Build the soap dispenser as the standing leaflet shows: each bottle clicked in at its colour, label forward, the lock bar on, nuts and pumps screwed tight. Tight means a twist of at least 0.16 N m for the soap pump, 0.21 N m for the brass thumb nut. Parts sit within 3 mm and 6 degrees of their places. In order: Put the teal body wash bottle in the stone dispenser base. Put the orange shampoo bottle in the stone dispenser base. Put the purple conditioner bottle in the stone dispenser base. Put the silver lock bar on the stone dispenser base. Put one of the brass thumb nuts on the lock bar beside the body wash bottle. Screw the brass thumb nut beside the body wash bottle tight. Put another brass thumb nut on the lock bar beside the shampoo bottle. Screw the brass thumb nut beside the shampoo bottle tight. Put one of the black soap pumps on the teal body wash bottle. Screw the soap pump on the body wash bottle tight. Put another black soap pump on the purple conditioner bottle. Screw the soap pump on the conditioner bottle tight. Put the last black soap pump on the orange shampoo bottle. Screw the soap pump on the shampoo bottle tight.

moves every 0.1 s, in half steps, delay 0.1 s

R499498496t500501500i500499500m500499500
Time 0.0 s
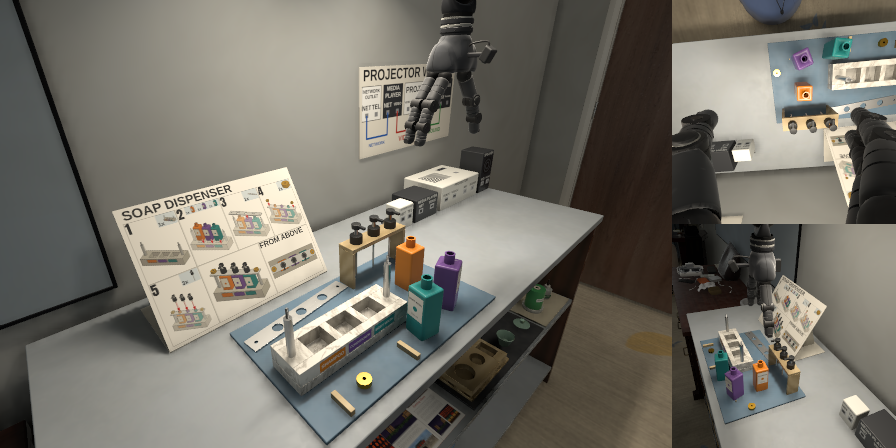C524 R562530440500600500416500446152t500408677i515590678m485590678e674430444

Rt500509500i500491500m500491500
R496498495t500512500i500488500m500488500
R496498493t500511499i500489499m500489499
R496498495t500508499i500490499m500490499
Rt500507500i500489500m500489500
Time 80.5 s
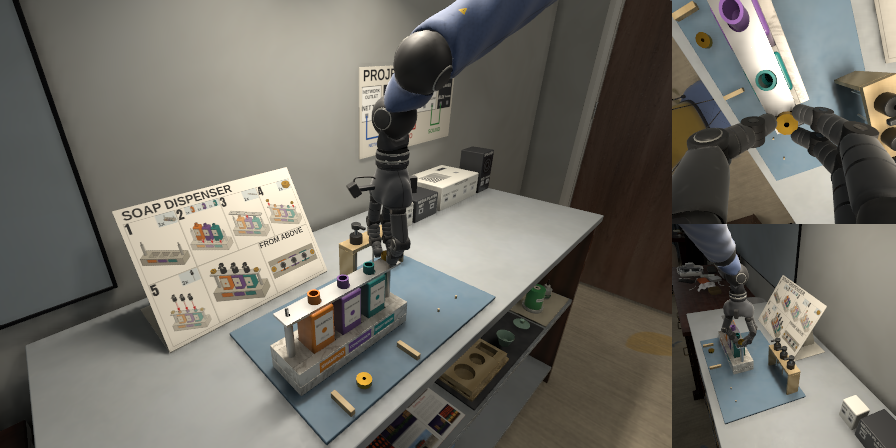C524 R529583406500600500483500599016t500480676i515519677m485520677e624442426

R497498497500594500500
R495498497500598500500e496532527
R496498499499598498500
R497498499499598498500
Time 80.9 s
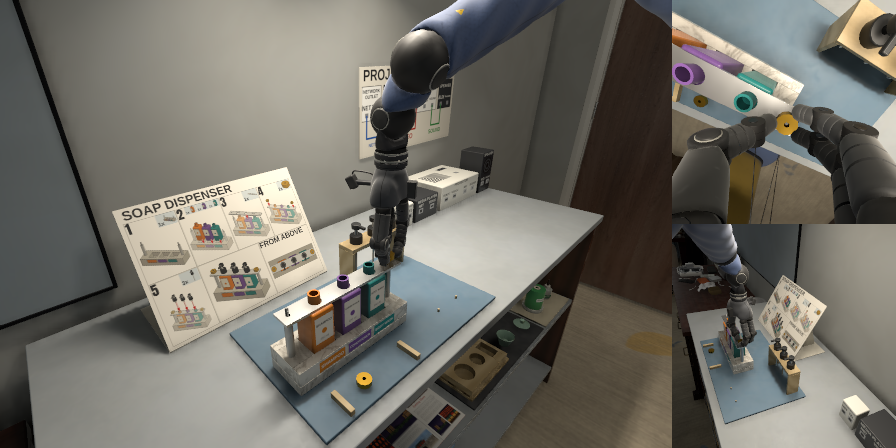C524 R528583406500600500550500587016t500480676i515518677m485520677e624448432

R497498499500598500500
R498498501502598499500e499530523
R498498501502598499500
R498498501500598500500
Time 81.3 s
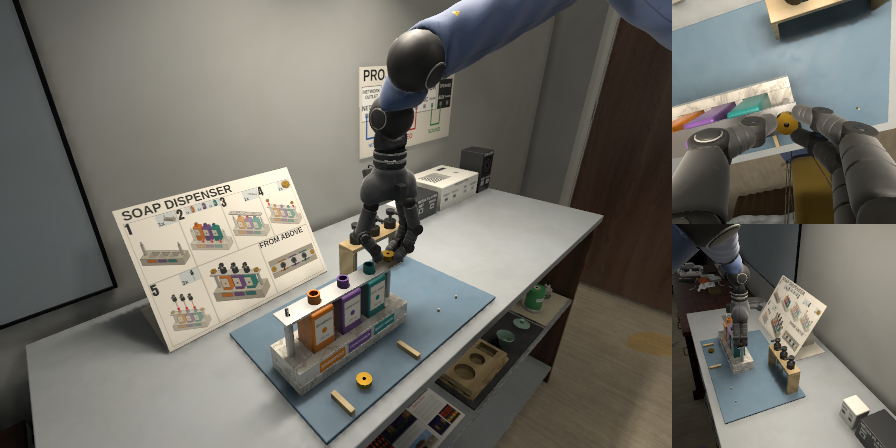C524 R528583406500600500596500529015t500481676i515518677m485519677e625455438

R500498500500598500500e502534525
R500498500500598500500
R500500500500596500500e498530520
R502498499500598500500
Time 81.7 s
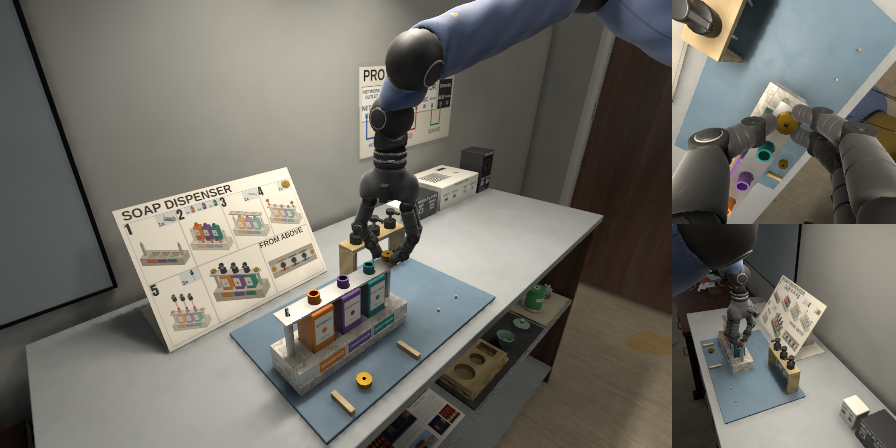C524 R528583407500600500590500457015t500481676i515518677m485519677e625462443

R502498499499598498500
R501500497499596498500e499530515
R501500497502596499500
R503498497502596499500
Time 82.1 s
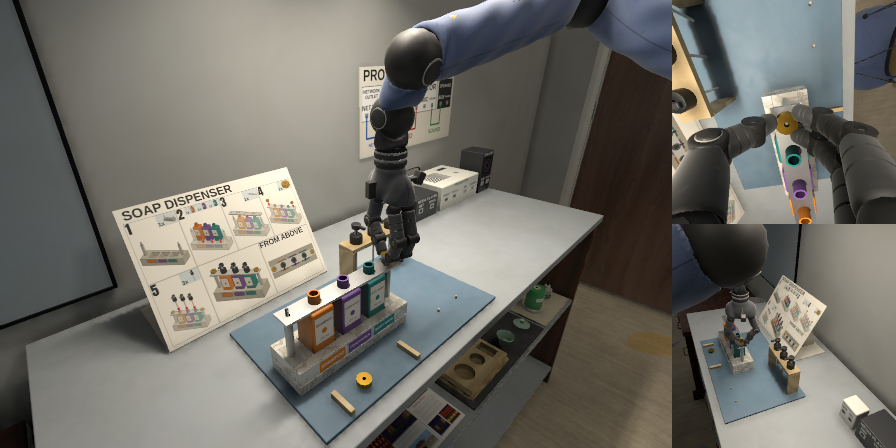C524 R528583407500600500538500407015t500481676i515518677m485519677e626468447

R503498497500596500500e499528515
R501500497500594500500
R503498495500594500500
R503498495500594500500e497524511
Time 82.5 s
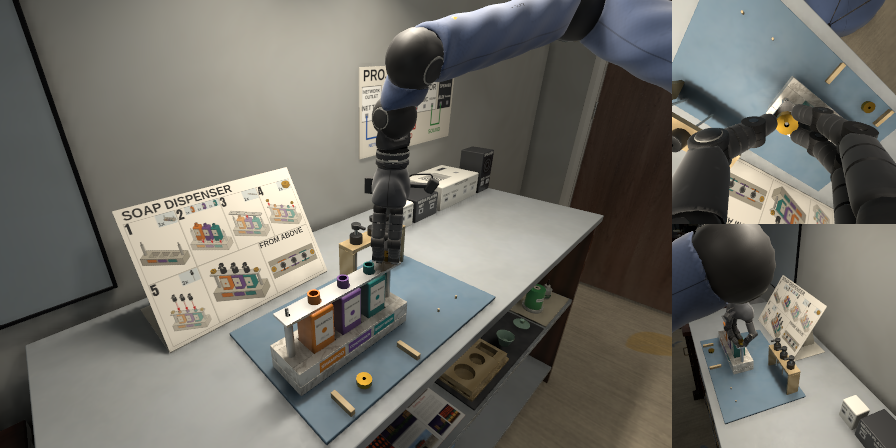C524 R529583407500600500467500406015t500481676i515518677m485519677e626473450

R501500496499592498500
R501498496500590500500e499498498
R501498496500588500500e502484493
R500498494500588500500
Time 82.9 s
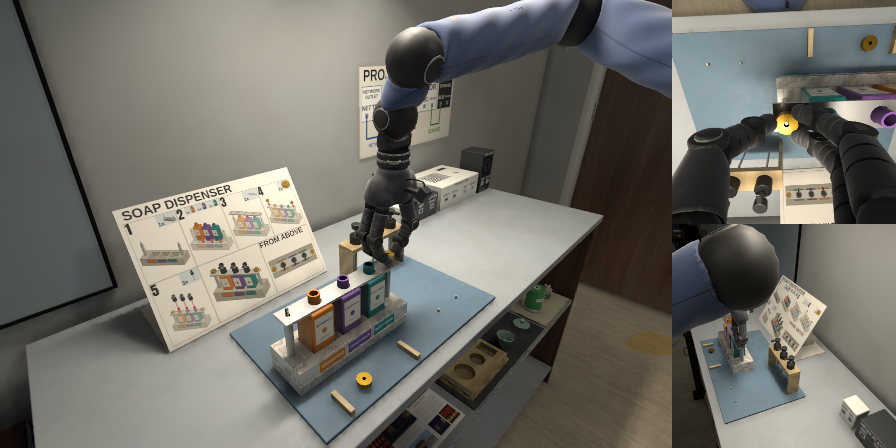C524 R529583407500600501414500449015t500481676i515518677m485519677e625476452

R500498494500590500500e498518507
R500498494500592500500e499512504
R498498494500584500500e501478489
R498498494500570500500t500510496i500493498m500493498e503448476
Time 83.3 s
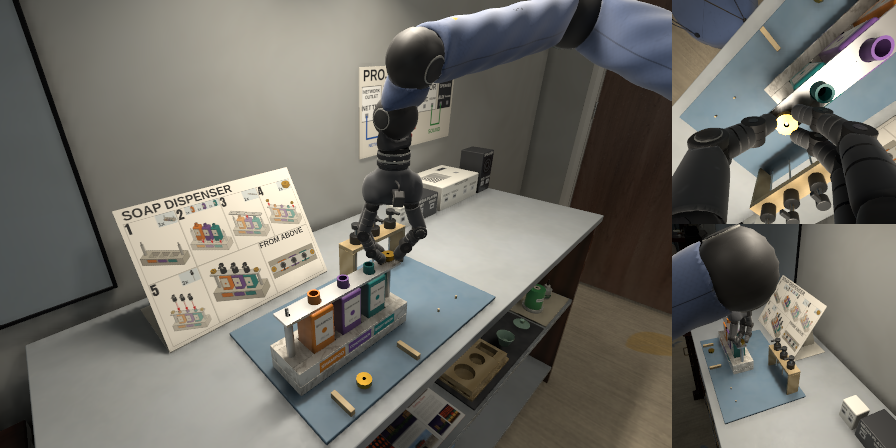C524 R529583406500600500401500515015t500481676i515518677m485519677e625477452

R501498496500542500500t500503499i500498500m500498500e503452476
R499496496500508500500t500499500i500501500m500501500e503470484
R499496498500472500500t500498500i500502500m500502500e505480490
R500496500500442500500t500497500i500503500m500503500
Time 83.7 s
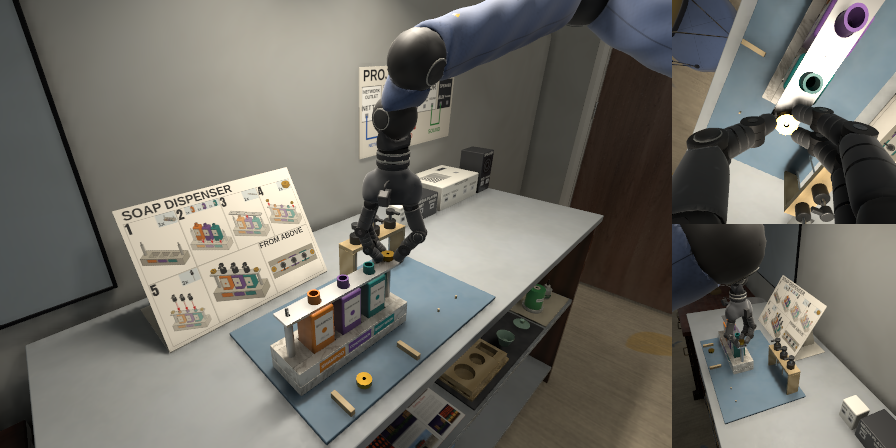C524 R529583406500600501407500535018t500479676i515519677m485520678e625467447

R500494500500420500500m500502500e505480490
R500494500500408500500
R499496498500402500500i500500499e504474486
R500496500500402500500t500499500
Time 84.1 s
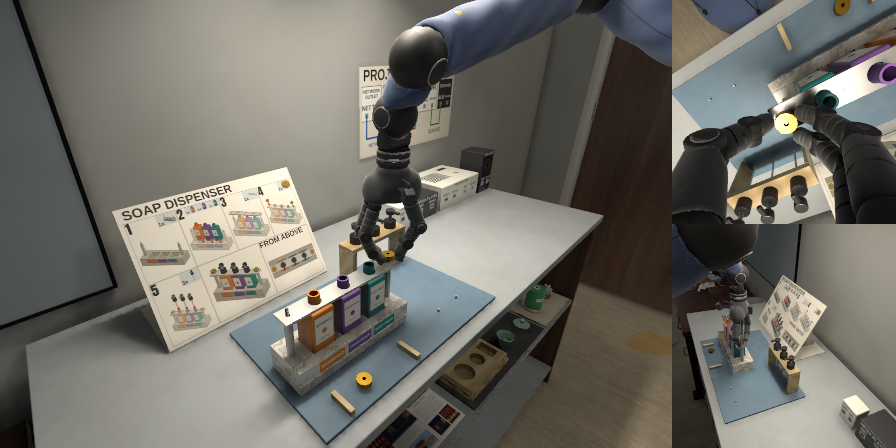C524 R529583406500600500403500474023t500477676i515522678m485522678e626462444

R498496501500404500500t500498500i500502500m500501500e501474483
R498498501500404500500i500502501
R497498499500402500500e500474479
R497498499500402500500m500501500
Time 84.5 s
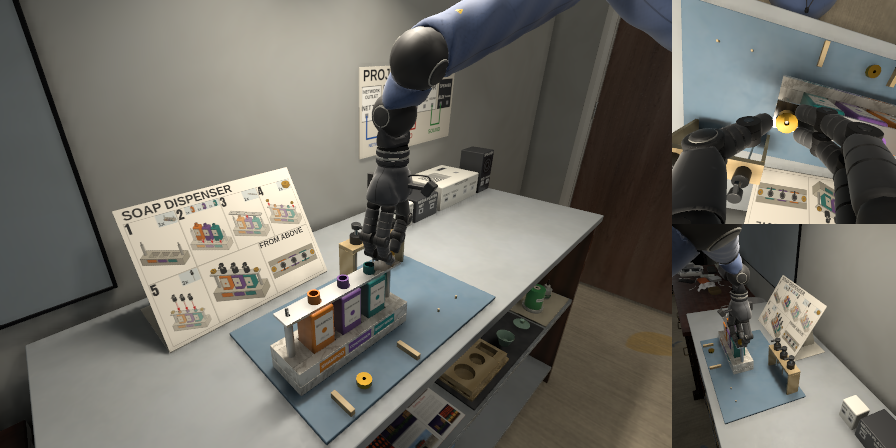C524 R529583407500600500446500416025t500475676i515523678m485523678e626456440

R495496497501402502500i500501500e497474478
R497498497501402502500
R497498499500402500500e494474475
R497498497500404500500
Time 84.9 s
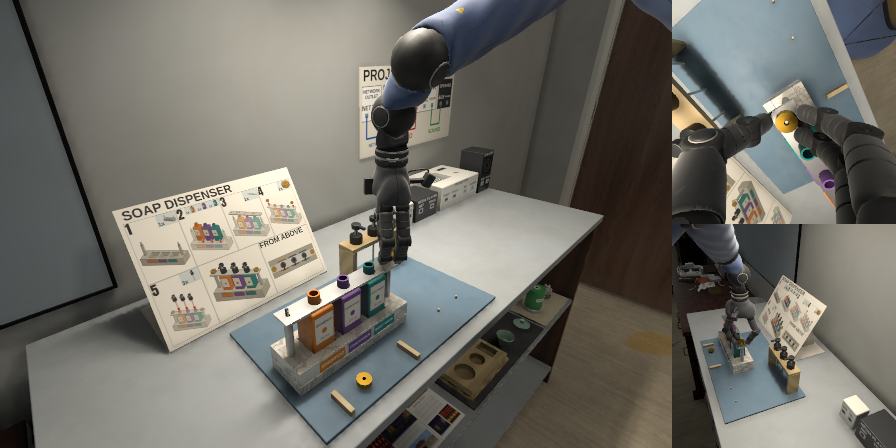C524 R528583407500600500518500402027t500475676i515524678m485524678e626449434

R496496495500404500500e493472471
R498498494500404500500
R497496497501402502500
R499498496501400502500e491472465
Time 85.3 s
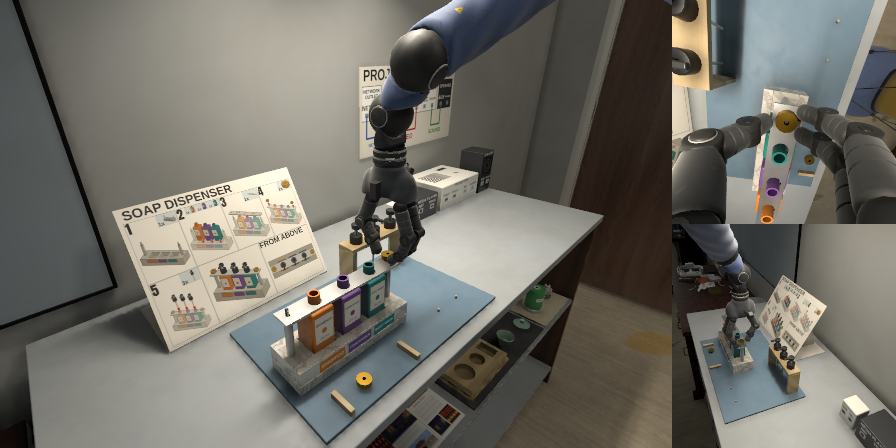C524 R528583407501600500579499439027t500475676i515524678m485524678e624443427

R498498494500398500500
R498496492500398500500
R498496494501398502500e490474461
R501498496501400502500
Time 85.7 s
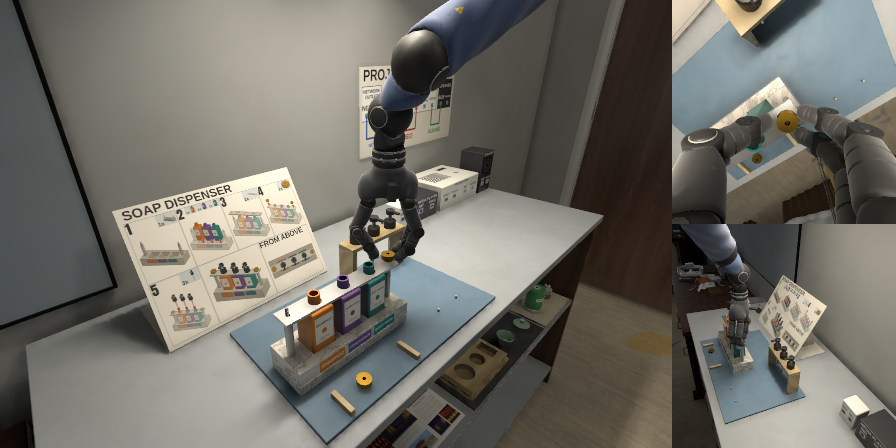C524 R527583406501600500599499512027t500475676i515524678m485524678e622436419

R501498496500398500500
R501498496500398500500e487478458
R501500496500400500500
R503500495500400500500
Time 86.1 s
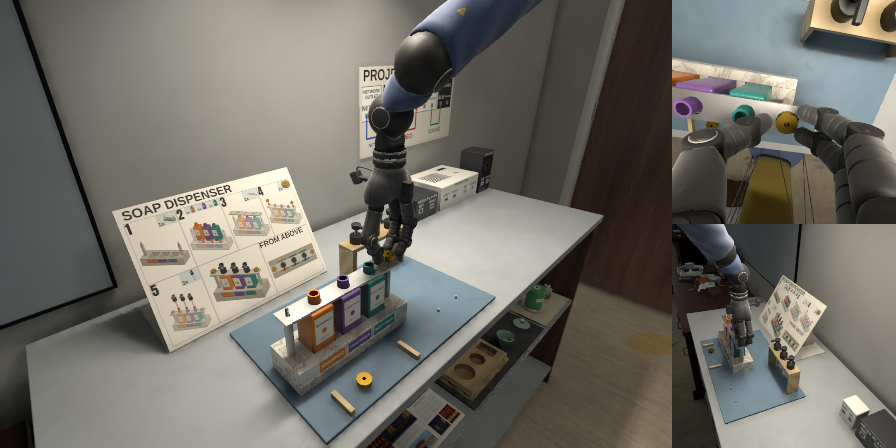C524 R528583406501600500562500578027t500475676i515524678m485524678e620430409

R503500495500398500500
R503500497500400500500t500504500i500496500m500496500
R503500497500414500500e498502501
R501498497500432500500t500504500i500496500e510518537
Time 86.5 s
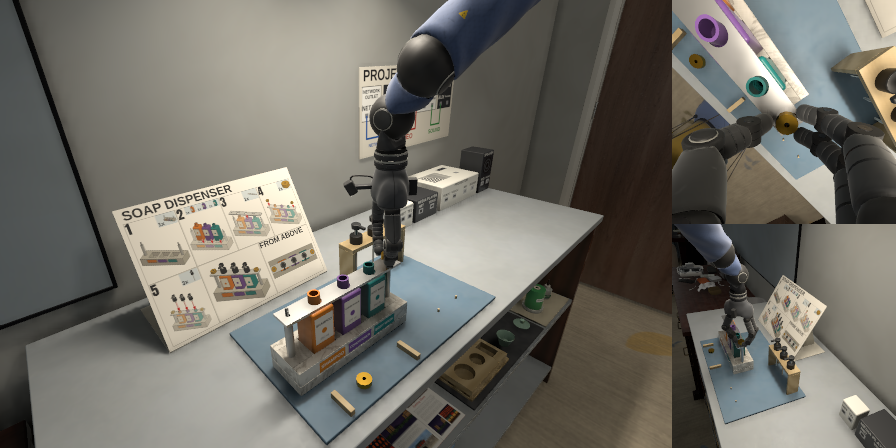C524 R529583406501600501492500600023t500477676i515523678m485522678e617425400

R500500500500462500500t500504500i500496500m500501500
Rt500504500i500496500
Rt500499500i500496500
Rt500501500i500501500
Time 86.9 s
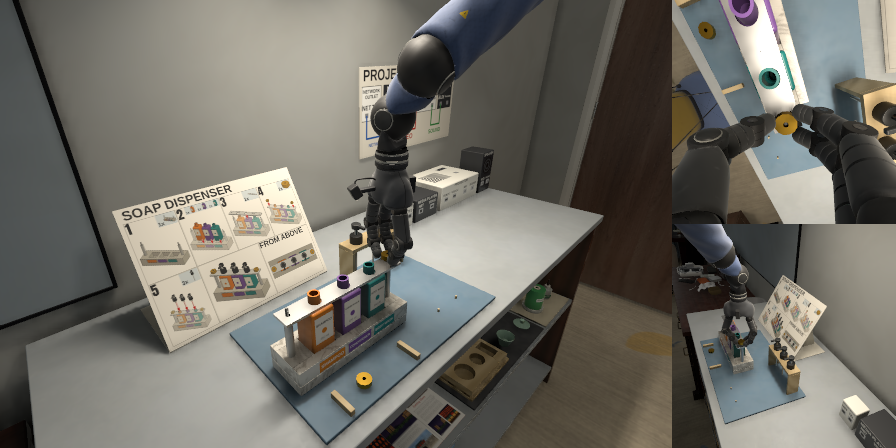C524 R529584406501600500468500595019t500479677i515519678m485522678e619427404

R499498496500506500500t500506498i500496498m500495499
R499498496500532500500t500511496i500492497m500492498e506518534
R499498496501562502500t500507497i500495498m500495498e514540569
R497498499501584502500t500507497i500494498m500494498
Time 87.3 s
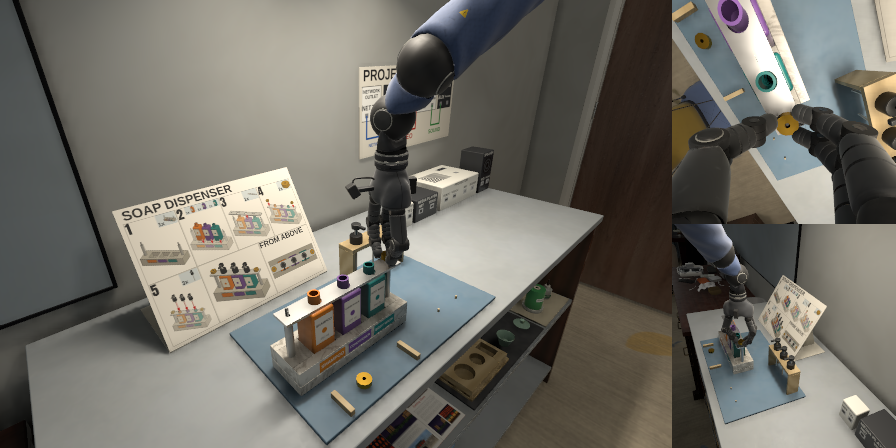C524 R528584405500600501484500599016t500481676i515518678m485521678e619428407

R497498499500596500500t500509497i500492498m500493498
R497498499500602500500t500511496i500492497m500492498
R497498499500602500500t500513495i500491497m500491497
R497498499500602500500t500513495i500489496m500490497e501534537
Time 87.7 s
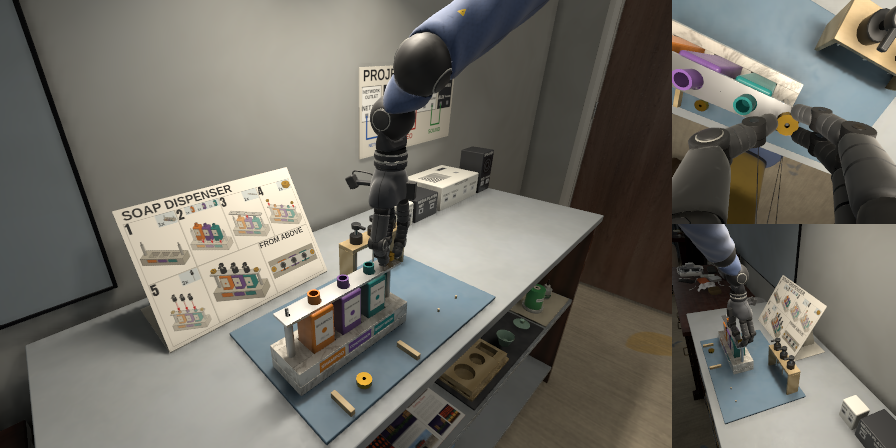C524 R528584406500600500554500584015t500481676i515517678m485520677e622437420

R497498499499602498500
R499498498500600500500
R500498500500598500500e502532533
R500498500500598500500
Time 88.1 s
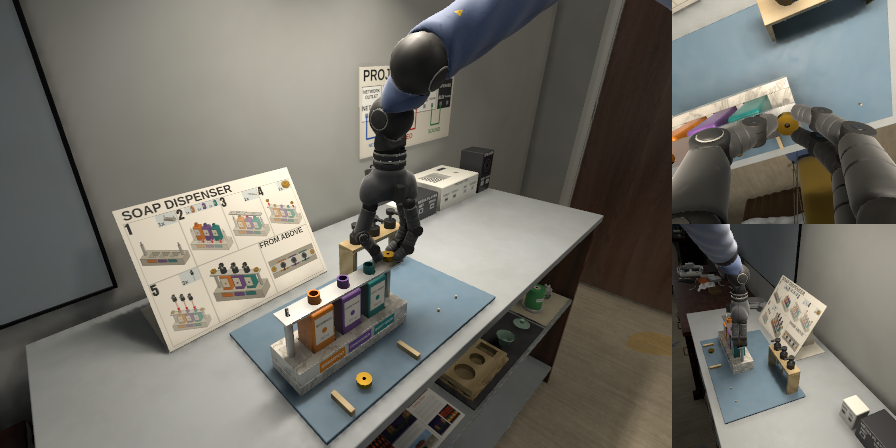C524 R528584406500600500597500522014t500482676i515517677m485520677e624444428

R499498498500598500500
R501498497500598500500e501534529
R501498497499596498500
R501498497499598498500e500532525
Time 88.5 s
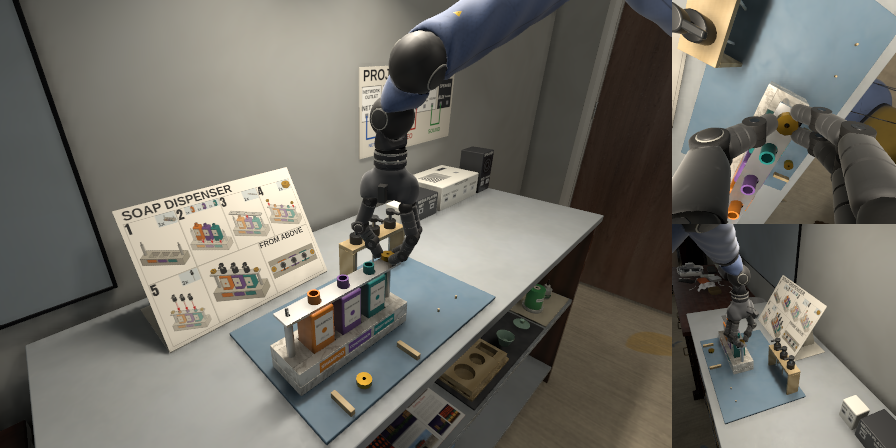C524 R528584407500600500587500450014t500481676i515517677m485519677e625450435

R501498497500598500500
R501498497500596500500
R501498497500598500500e499532523
R501498496500594500500e498512507
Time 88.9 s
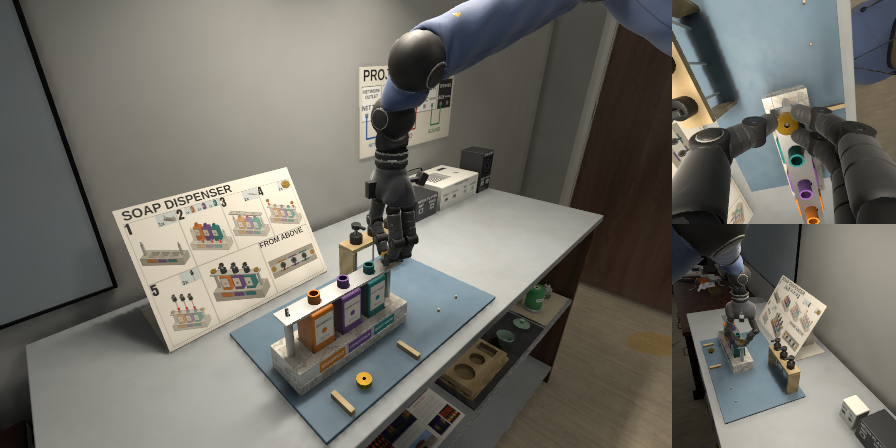C524 R528584407500600500531500405014t500482676i515517677m485519677e626457441

R501498496502588499500
R501498496500584500500e498520513
R501498496500588500500
R501498496500594500500
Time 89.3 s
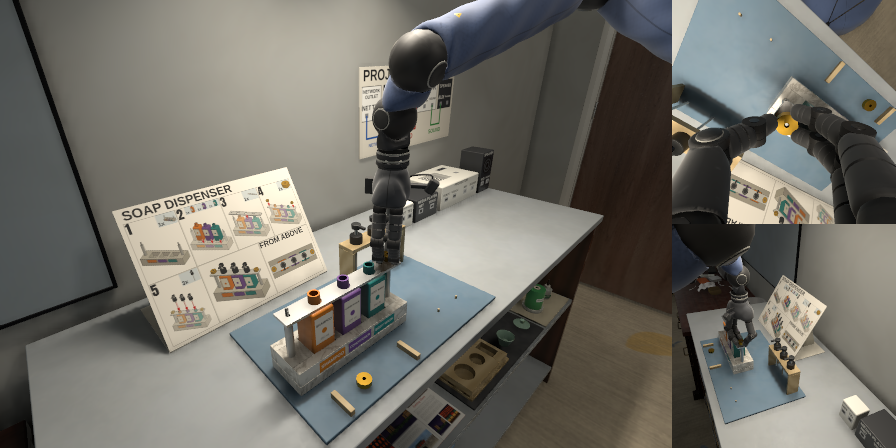C524 R529584407500600500464500407014t500481676i515517677m485519677e626460443

R501498496500596500500e499532517
R500498494500598500500
R498498494500598500500e497528516
R499498496500596500500
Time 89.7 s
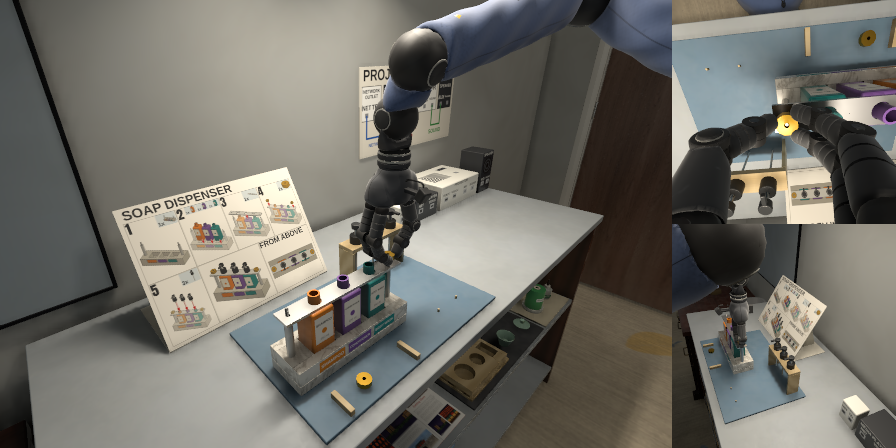C524 R529584407500600500411500455014t500481676i515517677m485519677e626467447

R498498494500594500500e496526514
R498498494500588500500e498502501
R499498496500578500500e501470483
R499496496500556500500t500507497i500495498m500495498e501472483
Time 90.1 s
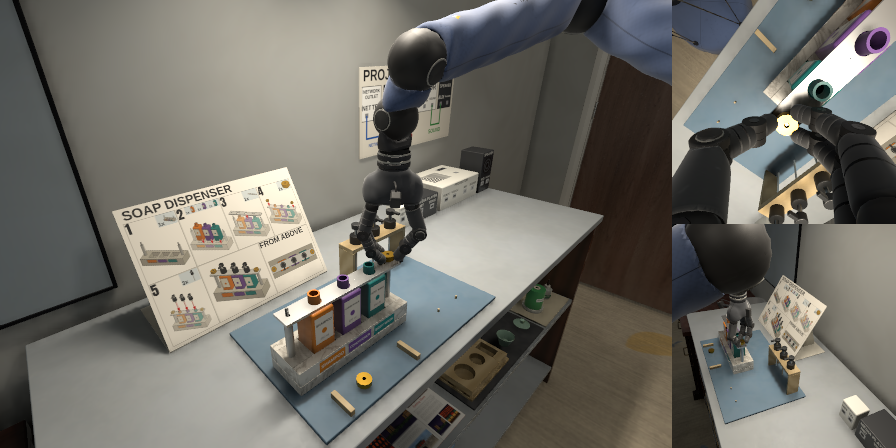C524 R529584406500600500402500522014t500481676i515517677m485519677e625470449

R499496498500526500500t500499500i500499500m500500501
R499496498500490500500t500498500i500501500m500501500
R500494500500456500500t500497500i500503500m500503500
R500494500500430500500t500497500i500504500m500504500e503480489
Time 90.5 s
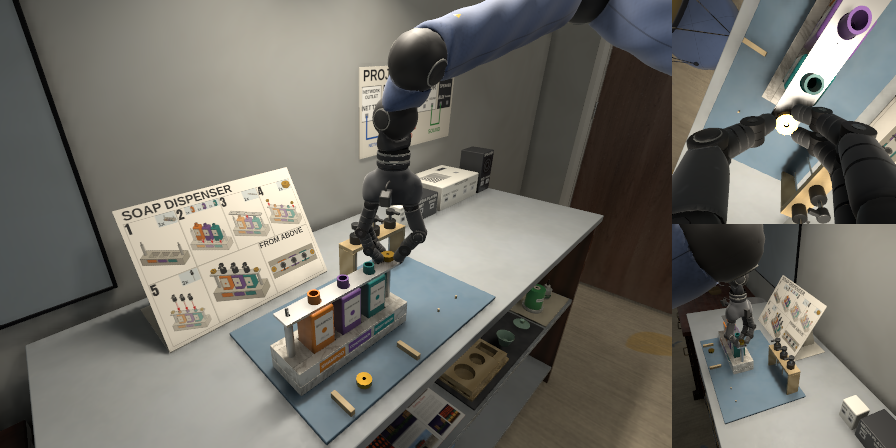C524 R529583406500600500405500531018t500479676i515518678m485520678e626466446

R500494500500412500500m500504500
R499494498500404500500t500498500m500501500e501474483
R500498500500402500500i500502500
R498498501500402500500e501474483
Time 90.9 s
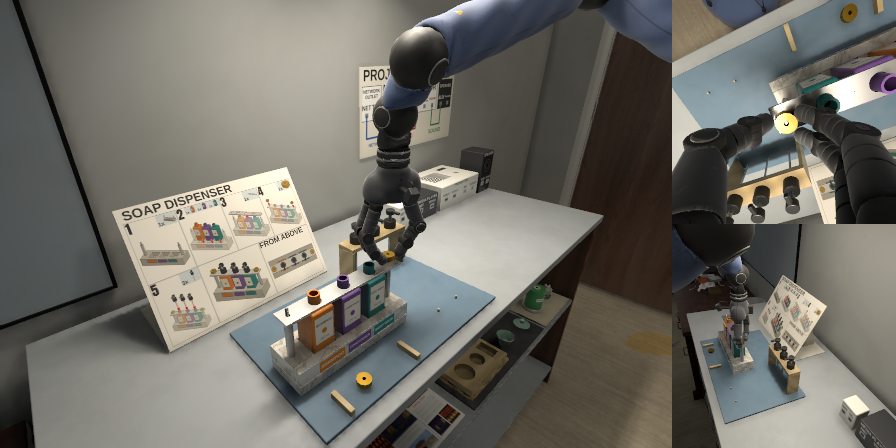C524 R529583407500600500406500465024t500476676i515522678m485524678e626460443

R498498501500404500500t500499500i500502500
R497496499500404500500m500501500e498472480
R497498499500402500500t500499500
R497496497501402502500
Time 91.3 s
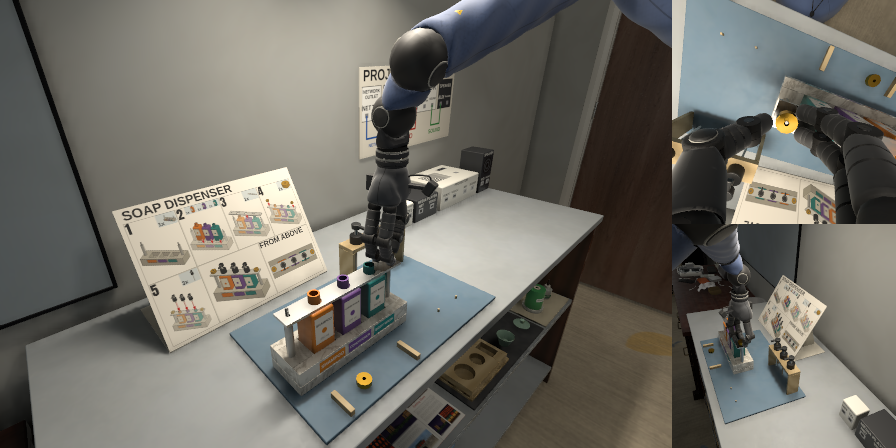C524 R529583407500600500454500411026t500475677i515524678m485524678e626454438

R497498497501402502500e496474474
R497498499502404499500
R497496497502404499500
R497496497500402500500e495474472
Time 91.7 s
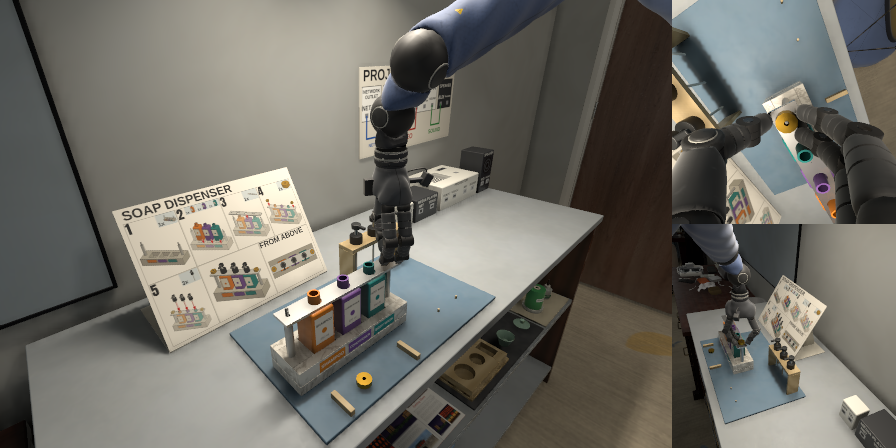C524 R528583407501600500527500404027t500475677i515524678m485524678e625447432

R497498497500402500500
R496498495500404500500e492472469
R498498494500400500500
R498496494500398500500e494472466
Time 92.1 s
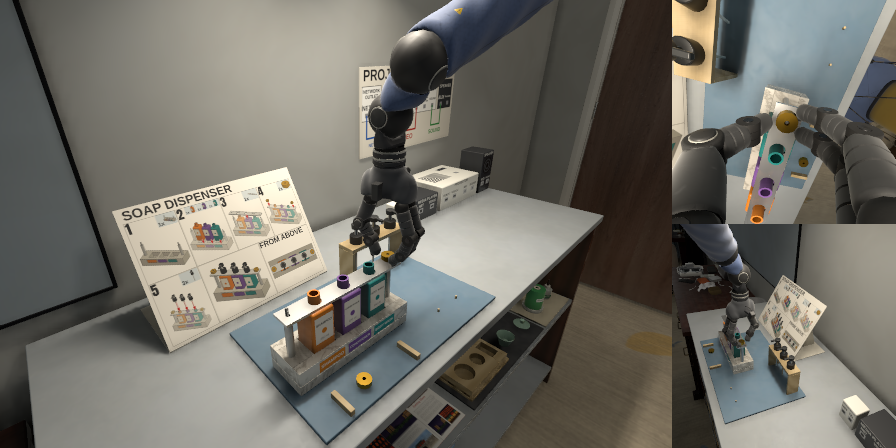C524 R528583407501600500585499447027t500475677i515524678m485525678e623441425

R500498494500400500500
R499498496501400502500e492474463
R499498496501400502500
R500496494500398500500
